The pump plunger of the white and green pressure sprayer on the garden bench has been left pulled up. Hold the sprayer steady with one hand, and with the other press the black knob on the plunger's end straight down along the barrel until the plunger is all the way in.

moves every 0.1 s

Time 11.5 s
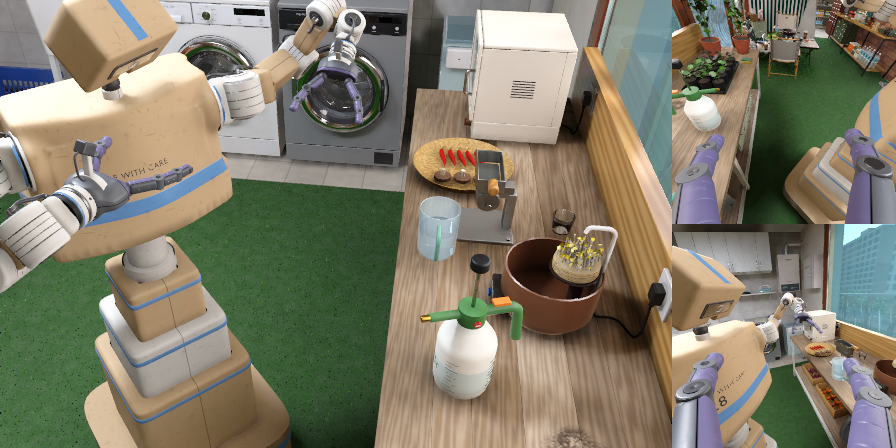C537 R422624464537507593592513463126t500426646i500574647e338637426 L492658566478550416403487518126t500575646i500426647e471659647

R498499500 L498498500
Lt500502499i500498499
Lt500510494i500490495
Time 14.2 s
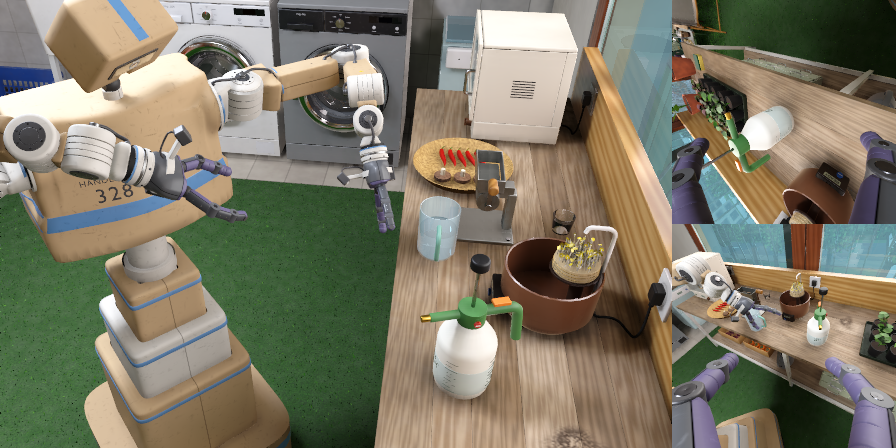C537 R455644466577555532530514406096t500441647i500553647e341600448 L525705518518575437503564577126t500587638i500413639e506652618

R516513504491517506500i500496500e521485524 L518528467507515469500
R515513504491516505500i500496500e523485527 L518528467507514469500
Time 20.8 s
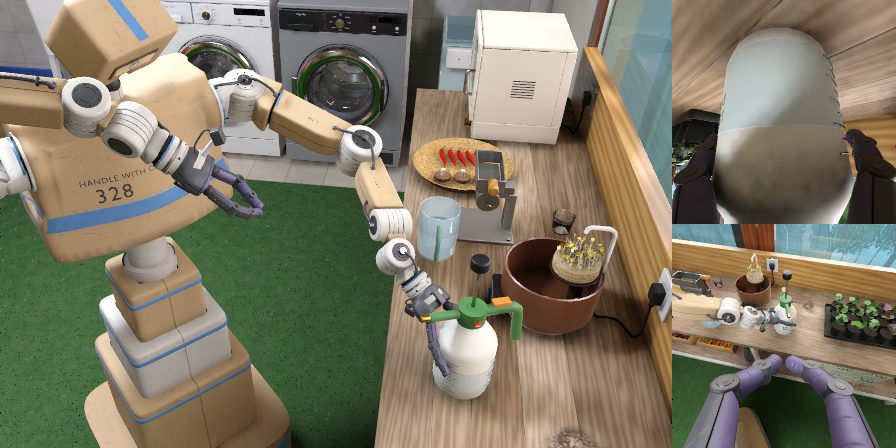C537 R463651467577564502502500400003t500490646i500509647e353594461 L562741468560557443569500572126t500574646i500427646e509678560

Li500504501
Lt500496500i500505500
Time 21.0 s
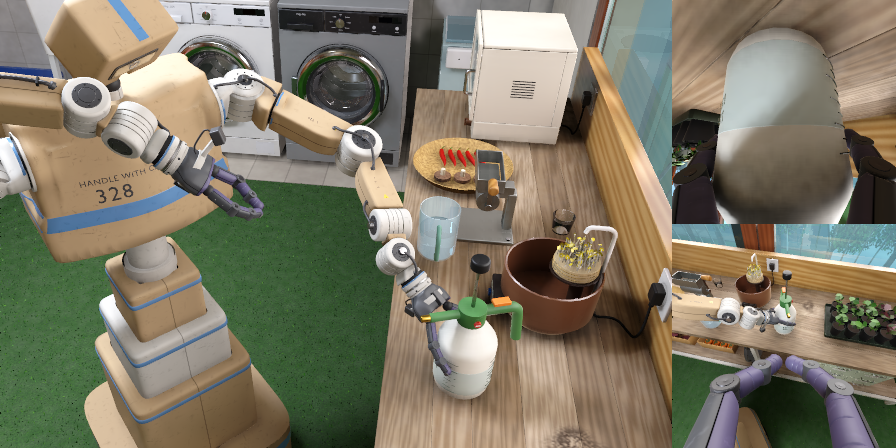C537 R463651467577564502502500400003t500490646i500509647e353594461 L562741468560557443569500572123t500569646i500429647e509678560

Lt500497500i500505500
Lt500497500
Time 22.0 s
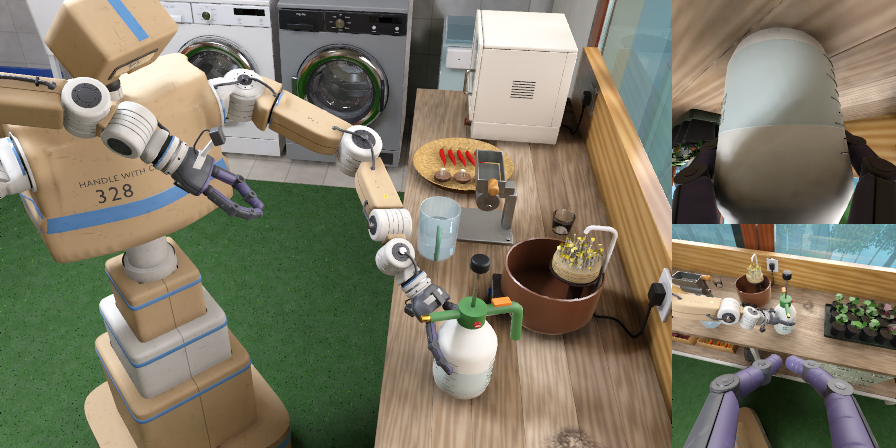C537 R463651467577564502502500400003t500490646i500509647e353594461 L562741468560557443569500572110t500562647i500436647e509678560

Lt500460498i500559495
hold
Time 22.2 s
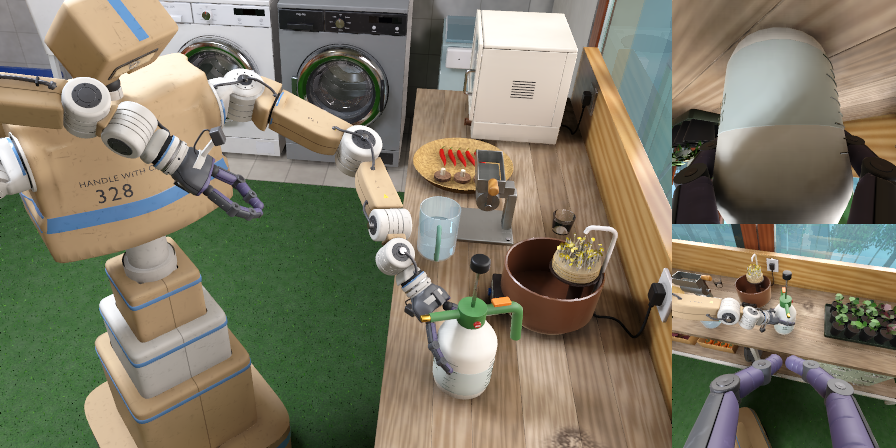C537 R463651467577564502502500400003t500490646i500509647e353594461 L562741468560557443569500572109t500561647i500435647e509678560

hold
hold
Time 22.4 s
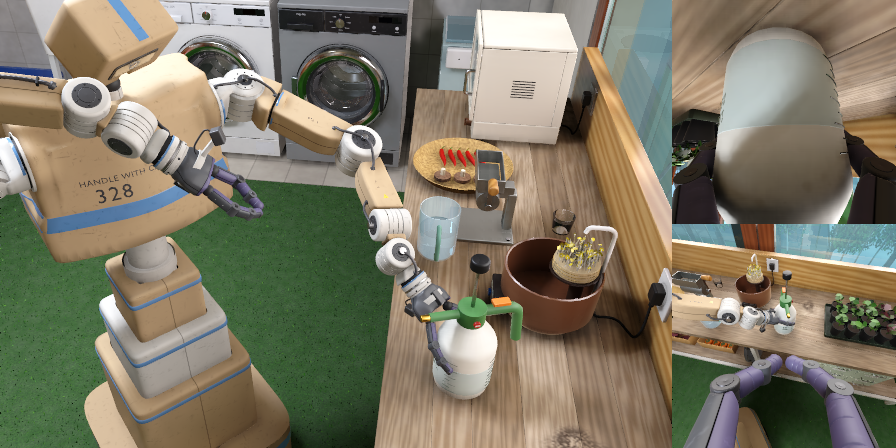C537 R463651467577564502502500400003t500490646i500509647e353594461 L562741468560557443569500572110t500561647i500435647e509678560

hold
hold
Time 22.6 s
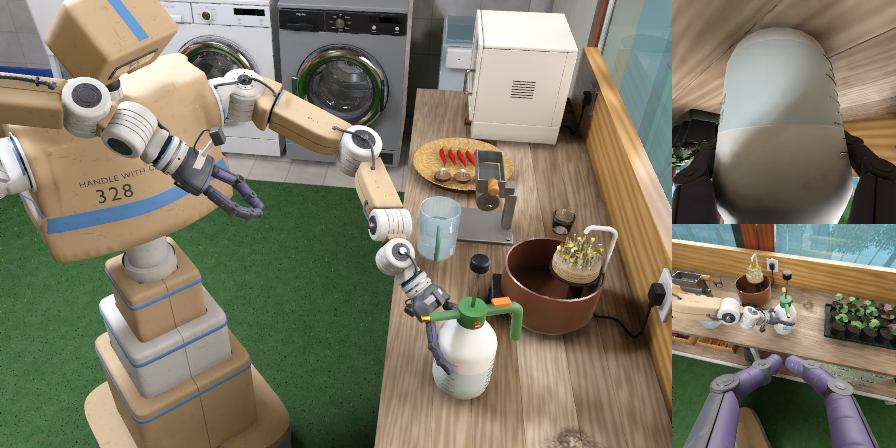C537 R463651467577564502502500400003t500490646i500509647e353594461 L562741468560557443569500572109t500561647i500435647e509678560

hold
L499499501
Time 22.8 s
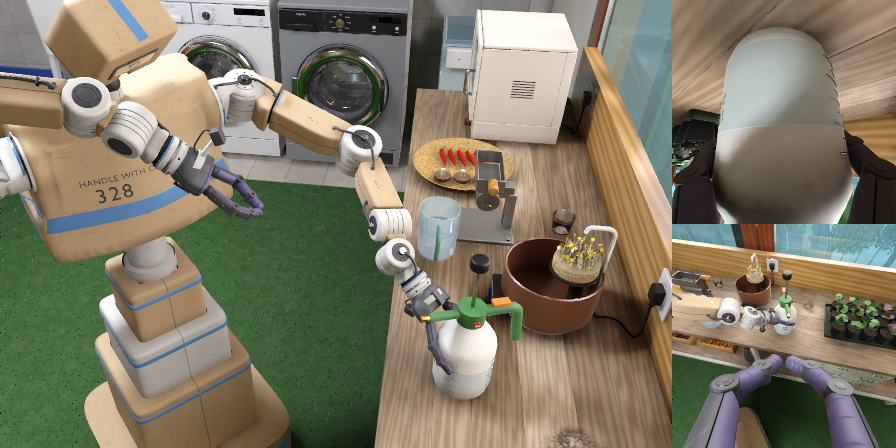C537 R463651467577564502502500400003t500490646i500509647e353594461 L562741468560557443569500572109t500561647i500435647e509678560

hold
hold
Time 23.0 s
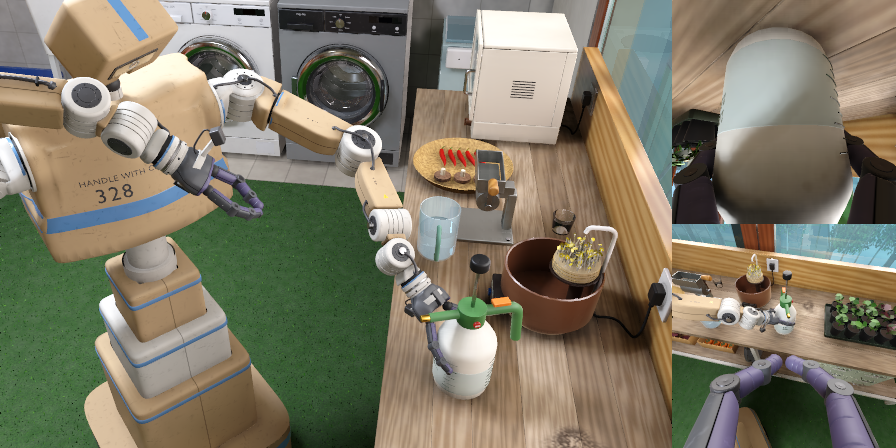C537 R463651467577564502502500400003t500490646i500509647e353594461 L562741468560557443569500572109t500561647i500435647e509679560

L497492501e502494498
L493485501
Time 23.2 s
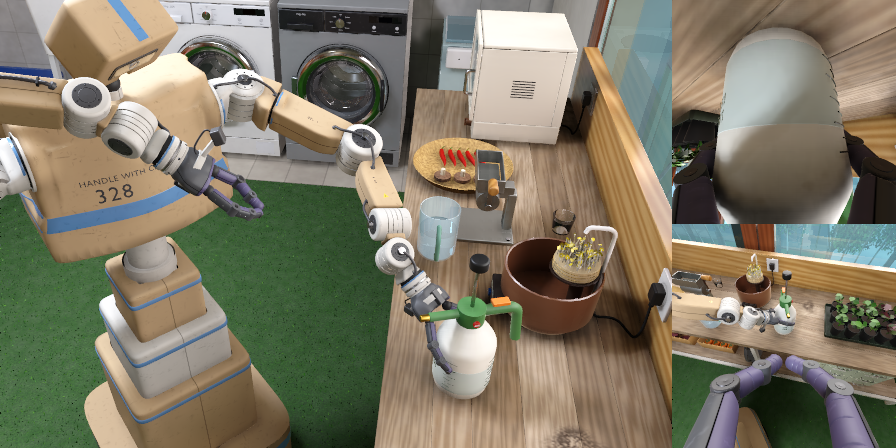C537 R463651467577564502502500400003t500490646i500509647e353594461 L562741468560558444569499572110t500561647i500435647e509678560

L483477500
L471471499
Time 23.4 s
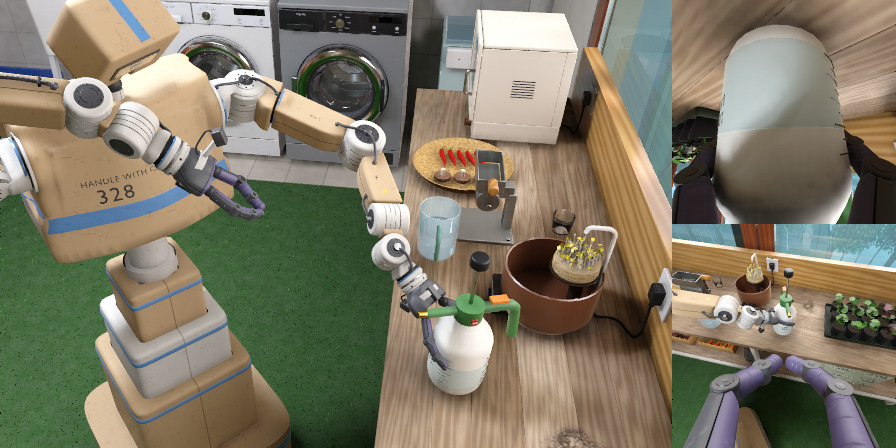C537 R464651467576564502502500400003t500490646i500509647e353594461 L558737468560557444569500573110t500561647i500435647e510676562

L456475499
L447485499
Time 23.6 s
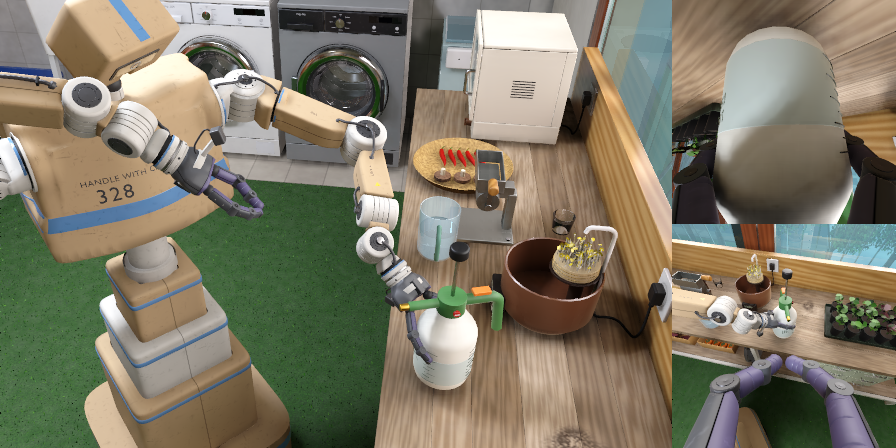C537 R463651467577564502502500400003t500490646i500509647e353594461 L549734468560557444569500572110t500561647i500435647e511675564

L443494499
L443495499
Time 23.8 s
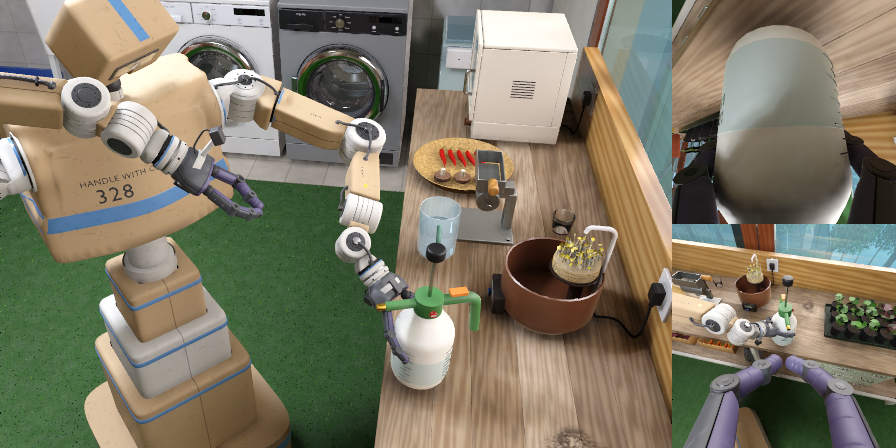C537 R463651467577564502502500400003t500490646i500509647e353594461 L538734468560557444569500573110t500561647i500435647e511676564

L443495499
R499499501 L442495498
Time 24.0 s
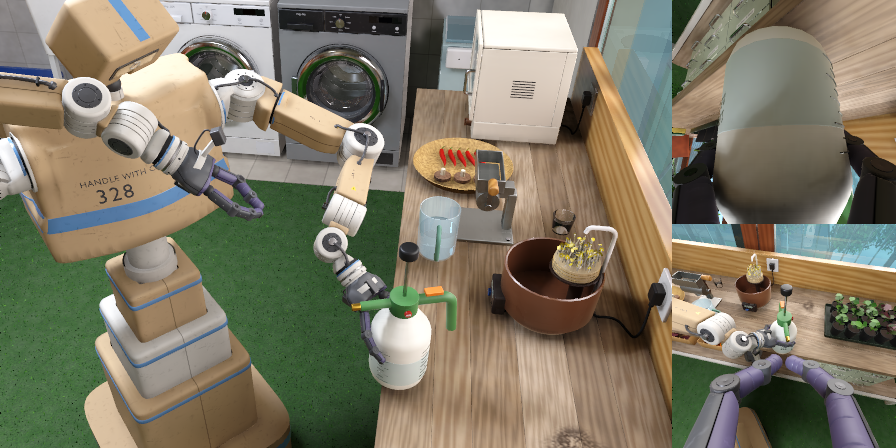C537 R463651467577564502502500400003t500490646i500509647e353594461 L526734468560557444569500572110t500561647i500435647e510679563

R504502501 L444496498
R511507501 L442496498
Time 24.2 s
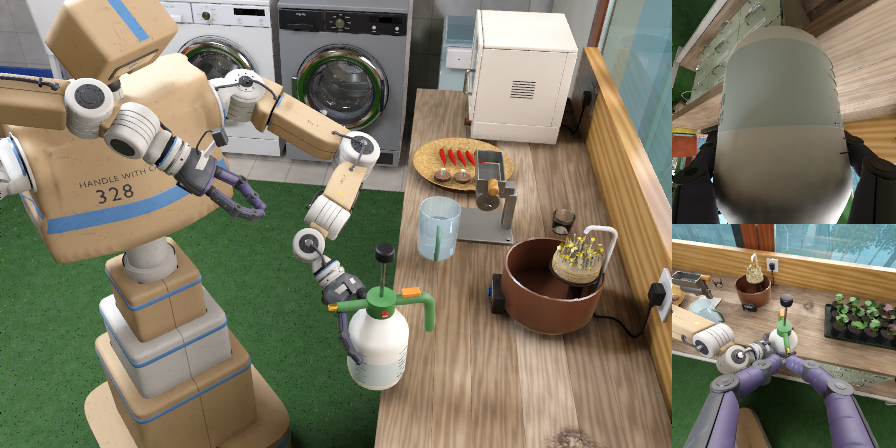C537 R465652467577564502502500400003t500490646i500509647e354594461 L515734468560557444569500573110t500561647i500435647e507682560

R521513501 L443496499
R528516501 L445496499
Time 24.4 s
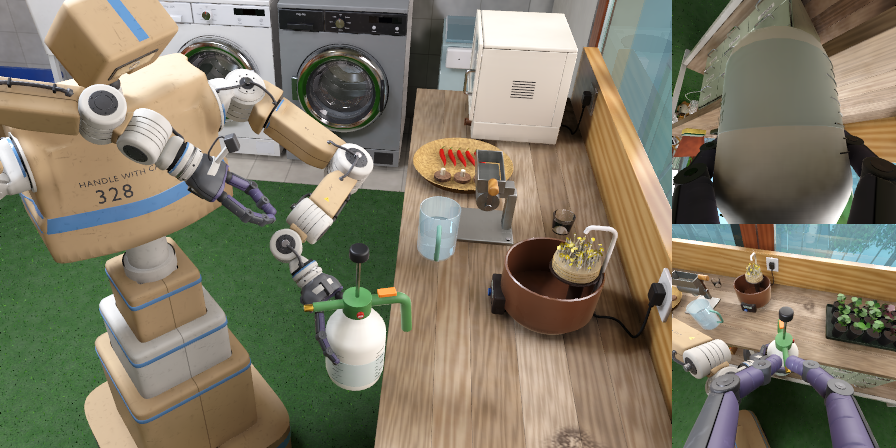C537 R470655467576565502503500400003t500490646i500509647e358596462 L504734468560557444569500573110t500561647i500435647e503688557

R532518502500501500500 L447497499
R531518502 L453497499
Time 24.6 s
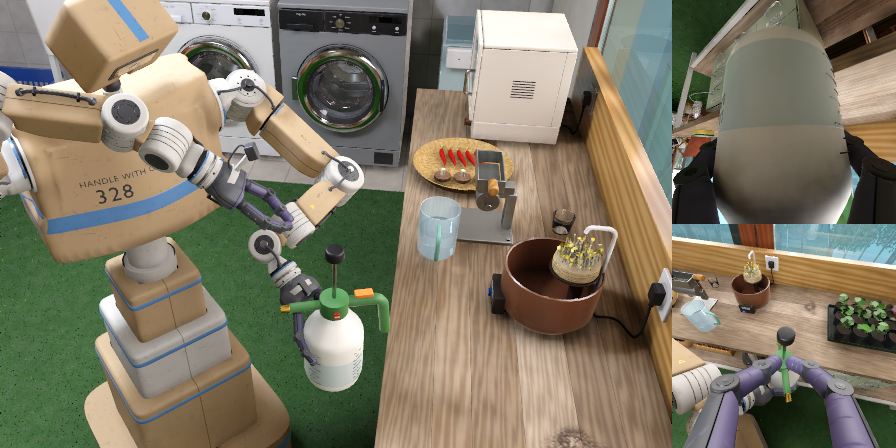C537 R477659467576565501502500400003t500490646i500509647e366600463 L493734468560557444569500573110t500561647i500435647e498695554

R523514501 L465496500
R515509500 L476496500
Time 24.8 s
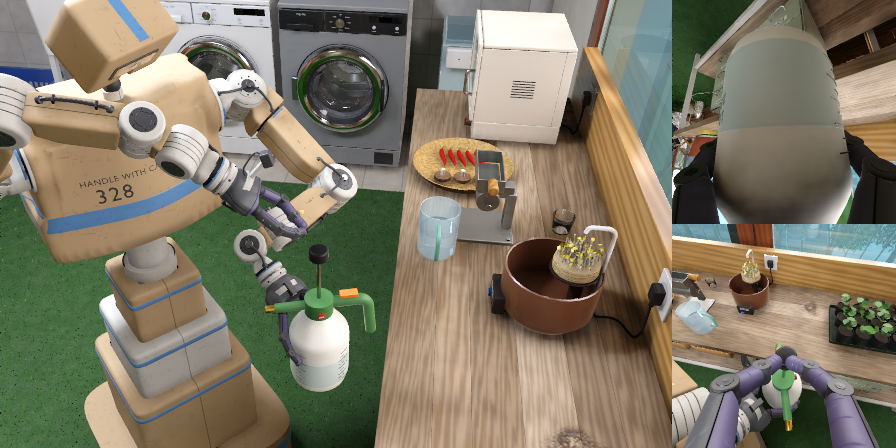C537 R482662467576565501502500400003t500490646i500509647e371603464 L487734468560557444569500573110t500561647i500435647e494698551

R508504500500500499500 L486496501
hold
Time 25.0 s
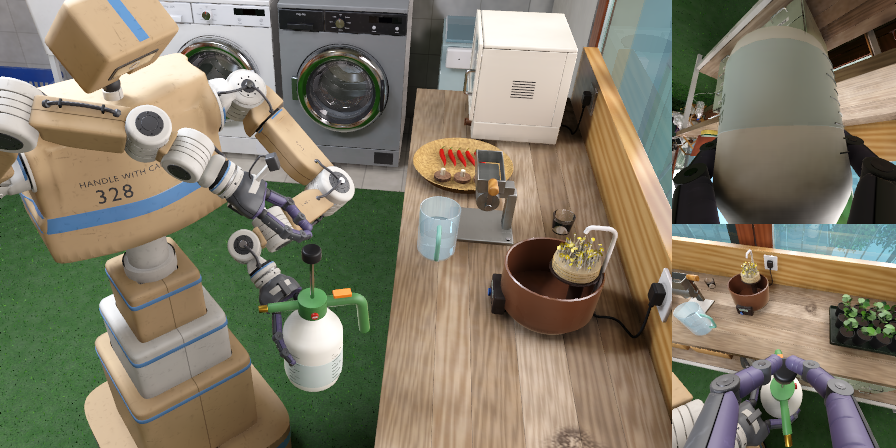C537 R484663467576565501502500400003t500490646i500509647e374605464 L485734468560557444569500573110t500561647i500435647e492699550

L498497501
hold
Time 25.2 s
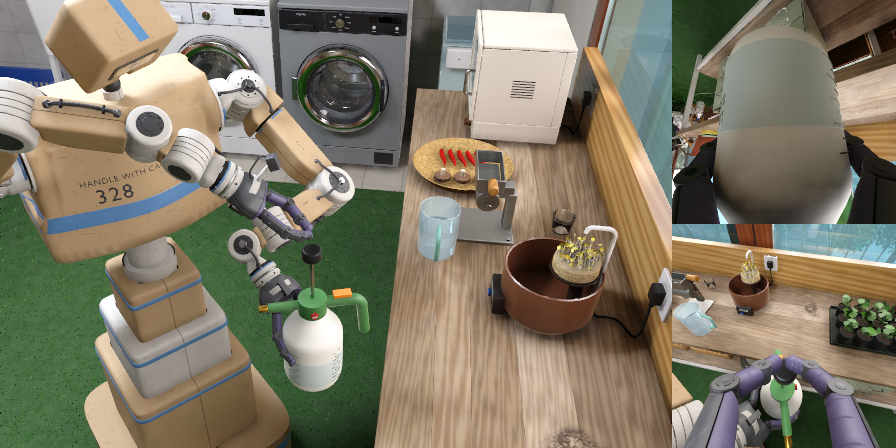C537 R484663467576565501502500400003t500490646i500509647e374605464 L485734468560557444569500573110t500561647i500435647e492699550

hold
hold
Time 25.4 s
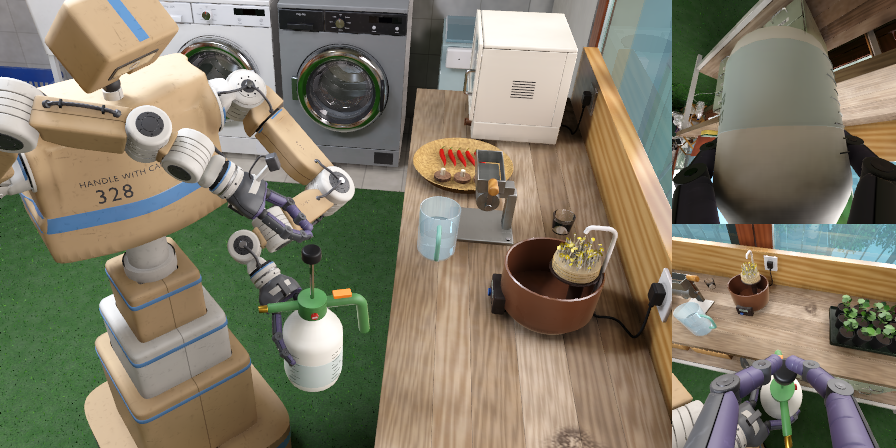C537 R484663467576564501502500400003t500490646i500509647e374605464 L485734468560557444569500573110t500561647i500435647e492699550

R497498501
hold
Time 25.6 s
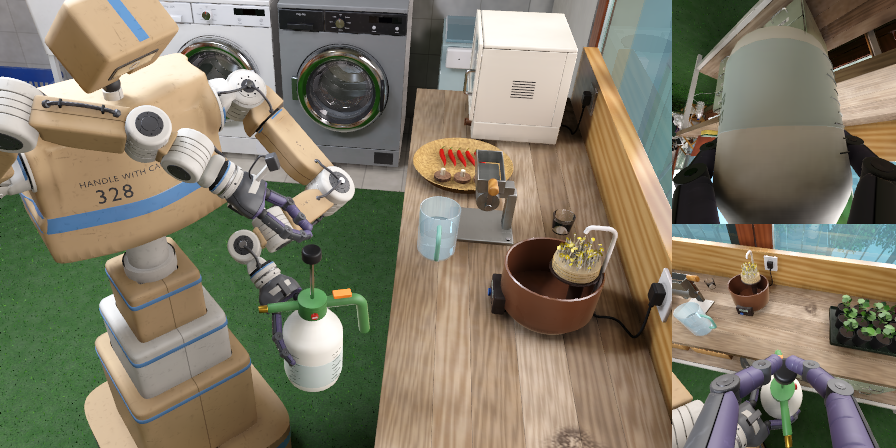C537 R483663467576564501502500400003t500490646i500509647e374605464 L485734468560557444569500573110t500561647i500435647e492699550

hold
hold
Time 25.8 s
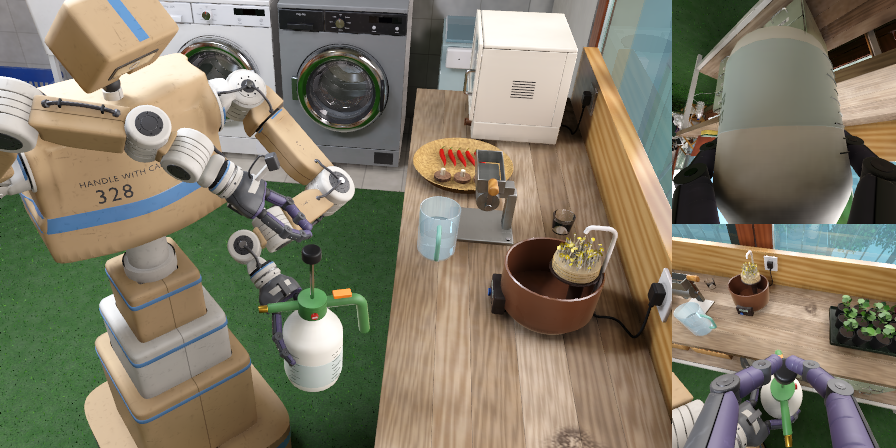C537 R483663467576564501502500400003t500490646i500509647e373605464 L485734468560557444569500573110t500561647i500435647e492699550

R499503500
R500509499
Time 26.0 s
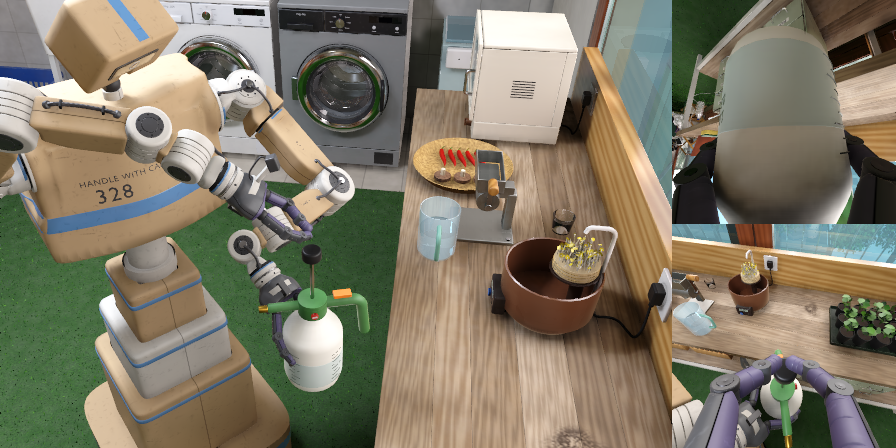C537 R484664467576565501502500400003t500490646i500509647e374605464 L485734468560557444569500573110t500561647i500435647e492699550

R500513498
R499515498
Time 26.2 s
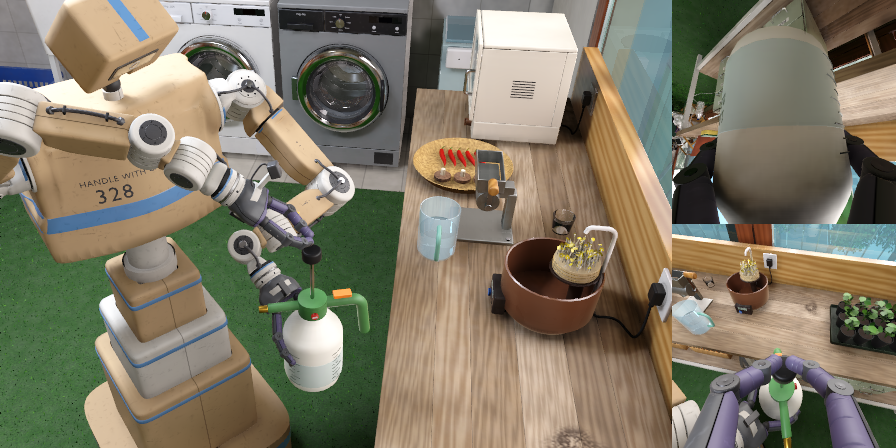C537 R484668467576565501502500400003t500490646i500509647e375607463 L485734468560557444569500573110t500561647i500435647e492699550

R498517499
R498519500
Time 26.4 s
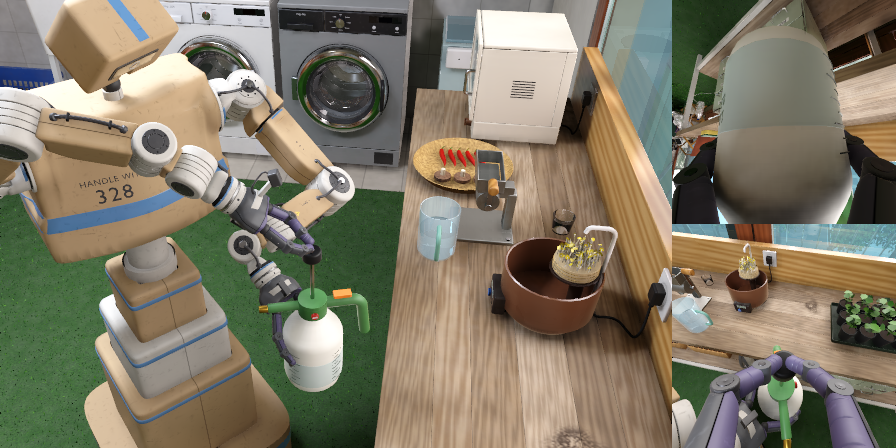C537 R484671466577564501502500400003t500490646i500509647e376608462 L485734468560557444569500573110t500561647i500435647e492699550

R498522501
R497526501t500499500e507517489
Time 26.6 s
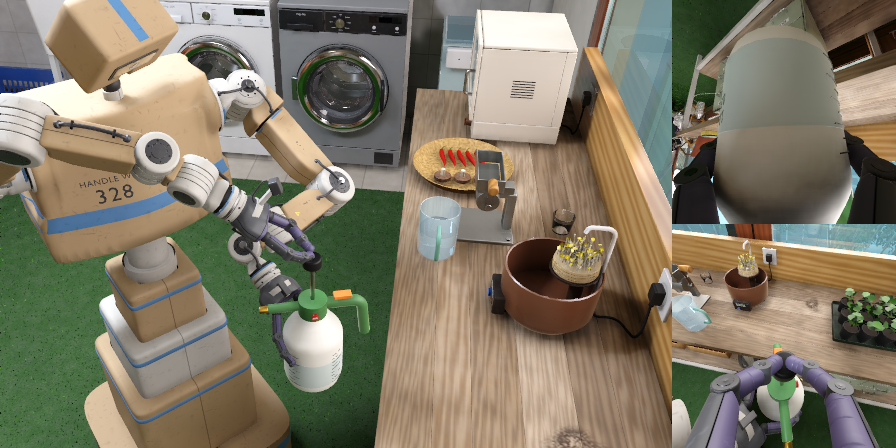C537 R484676467577564501502500400002t500491646i500509647e377610461 L485734468560557444569500573110t500561647i500435647e492699550

R497528501500500500500
R497528500
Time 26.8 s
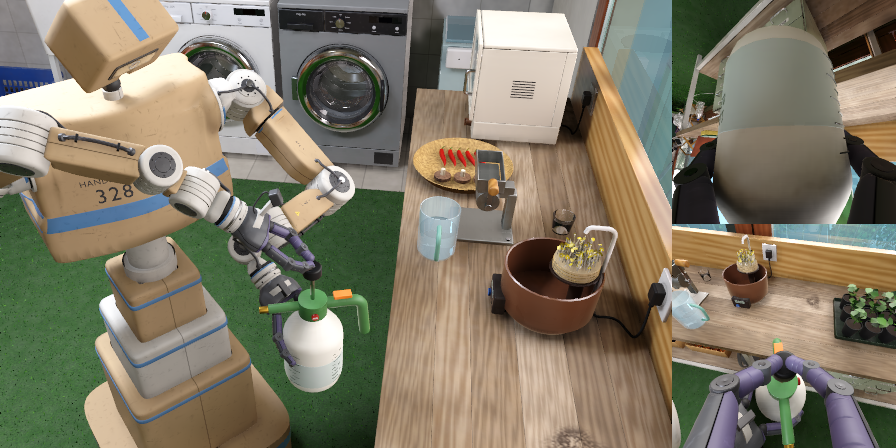C537 R484682467577564502502500400003t500490646i500509647e378613459 L485734468560557444569500573110t500561647i500435647e492699550

R497527501e507520490
R497525501e506522488
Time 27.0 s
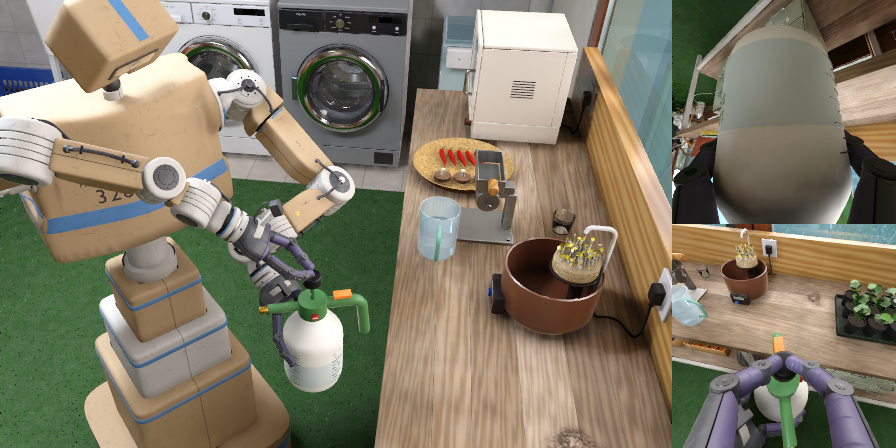C537 R484687467577564502502500400003t500490646i500509647e379617457 L485734468560557444569500573110t500561647i500435647e492699550

R497520500e505519491
R497515500
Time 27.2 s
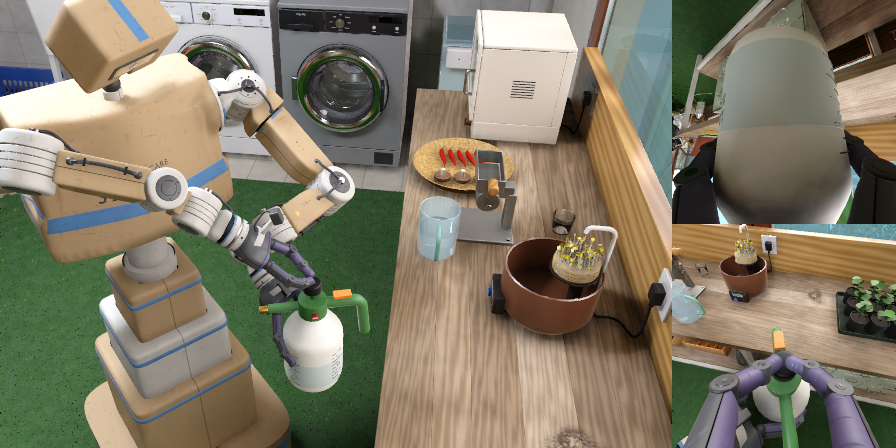C537 R484691467577564502502500400003t500490646i500509647e380620455 L485734467560557444569500573110t500561647i500435647e492699550

R497511501t500499500 L498495501
R498509501
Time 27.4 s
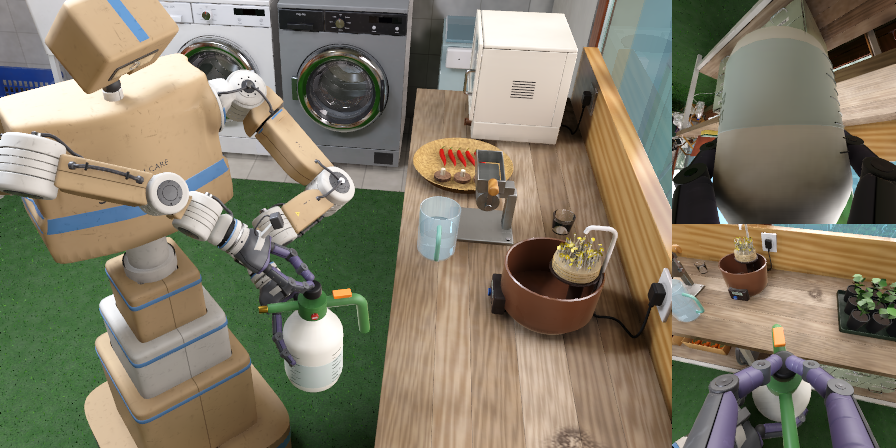C537 R484693467577564502502500400003t500490646i500509647e380622455 L485734468560557444569500573110t500561647i500435647e492699550

hold
hold
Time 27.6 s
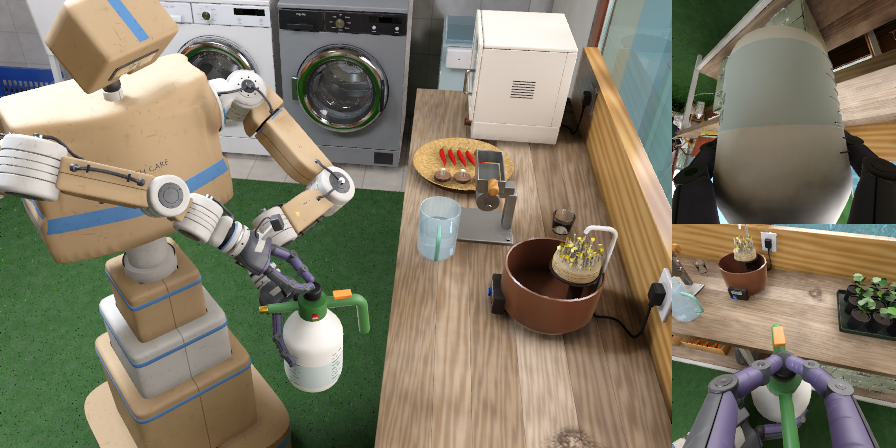C537 R484693467577564502502500400003t500490646i500509647e381622454 L485734468560557444569500573110t500561647i500435647e492699550

Rt500499501 Li500560494
hold
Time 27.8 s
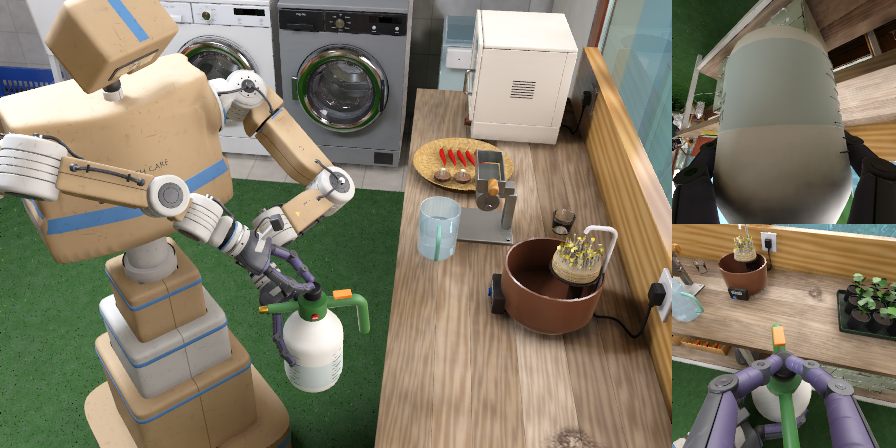C537 R484693467577564502502500400003t500490646i500509647e381622454 L485734468560557444569500573110t500561647i500435647e492699550

R497500500t500492501i500507500
R496494500t500478500i500522499
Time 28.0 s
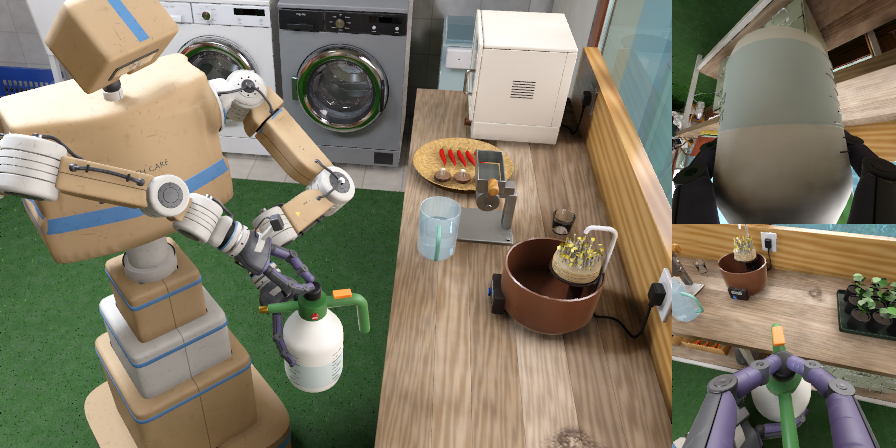C537 R483693467577564502502500400010t500486646i500512647e380622454 L485734468560557443569500573110t500561647i500435647e492699550

R494486500t500465499i500533499
R490472501t500461498i500538499
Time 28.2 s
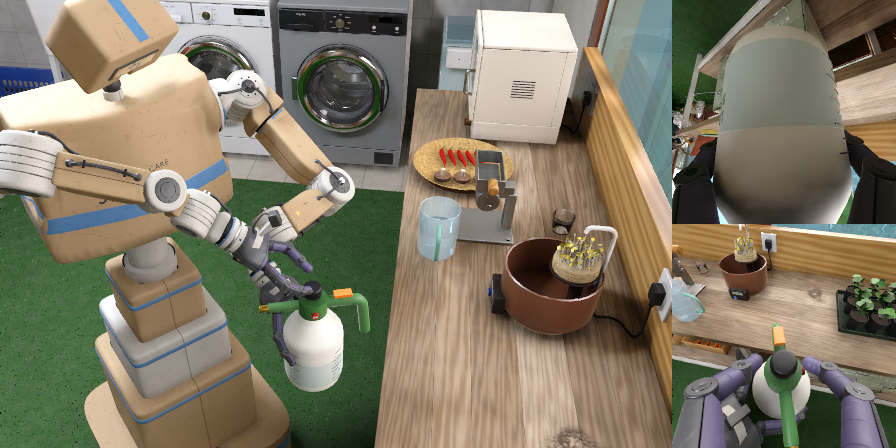C537 R482690467577564502502500400055t500462646i500534647e379621454 L485734467560557443569500573110t500561647i500435647e492699550

R483462500t500466499i500537500 L499497501
R471459500t500472501i500531501 L505497501
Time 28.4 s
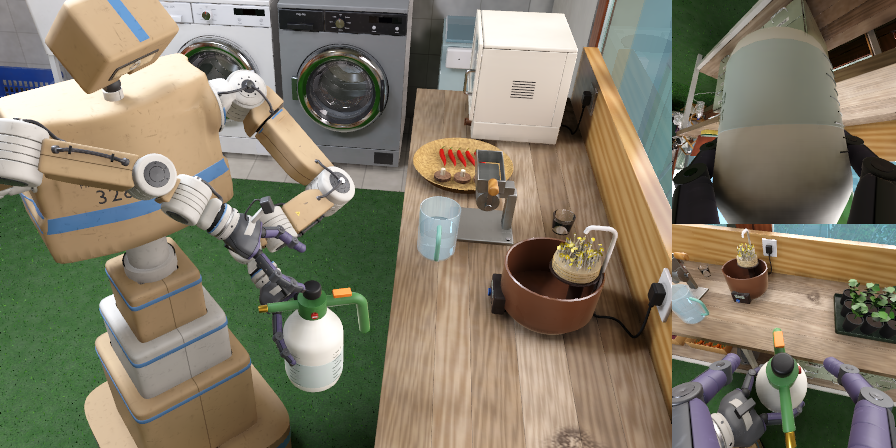C537 R479682467577564501502500400101t500439646i500557647e376616454 L486734467560557443569500573110t500561647i500435647e492699550

R461463499t500484502i500523500 L514497501
R457470499t500493501i500512499 L527497501
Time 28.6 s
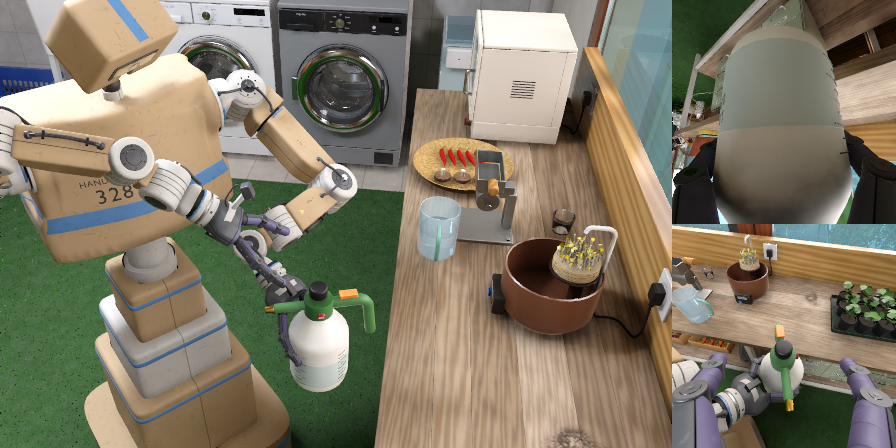C537 R470675466577564501502500400126t500428647i500572647e368609453 L489734467560557443569500573110t500561647i500435647e494698551

R459476500t500495499 L538496501
R468484500t500497499 L547496502
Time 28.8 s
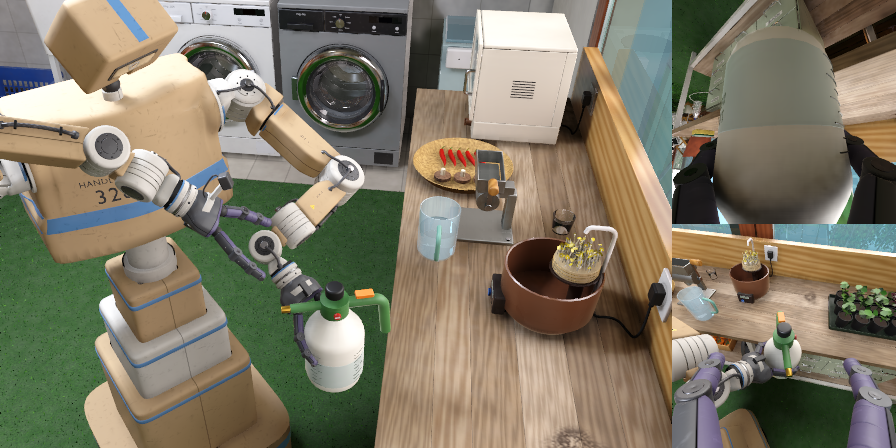C537 R462671466577564501502500400126t500426646i500574647e360605451 L498734467560557443569500573110t500561647i500435647e498694554

R478489500t500499499 L552496502e526463510
R489494501 L553497502e523462509
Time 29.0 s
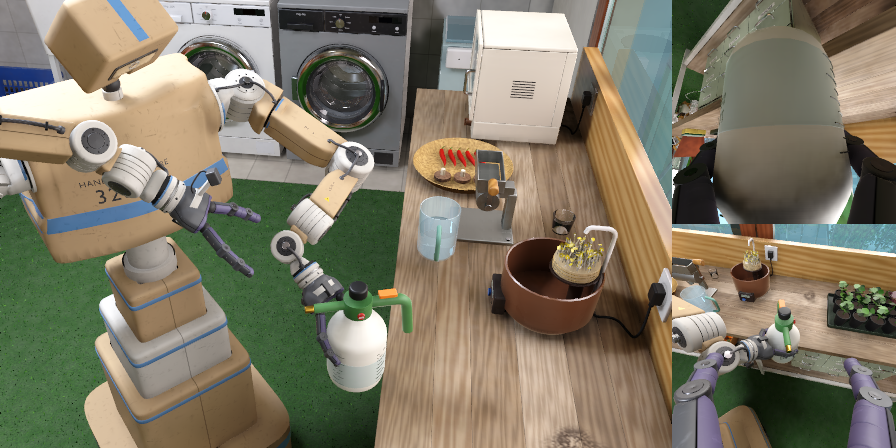C537 R459669466577564501502500400126t500426646i500574647e355603450 L510734467560557443569500572110t500561647i500435647e504687556

R495497501 L554496502e518469511
L555496502
